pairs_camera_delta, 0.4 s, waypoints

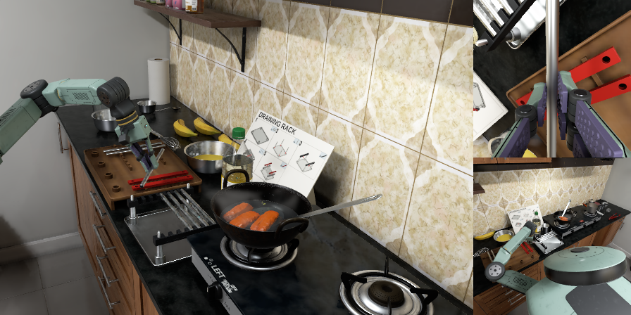R -262 19 1385, 36 83 42, -92 25 29, 11. Base. Camera 699, 4 -92 -39

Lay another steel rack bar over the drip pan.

position x=+53 y=+62 z=-136 rotation rx=-1.8 ry=-19.4 rz=-22.2 grip=-5 | base forward=+0 left=+0 turn_left=+0.0
